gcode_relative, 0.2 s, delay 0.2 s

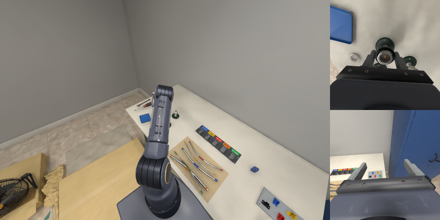R 247 -390 568, 93 -3 -37, 0 -100 9, 110. L 405 661 66, 0 0 -100, 100 -6 0, 54. Base. Head 55 45. Camera 18 68 799, 41 58 -71, 82 -58 0

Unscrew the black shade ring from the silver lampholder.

T2 G91 G1 X0.0 Y0.0 Z0.0 A0.0 B0.0 C25.2 S47.8
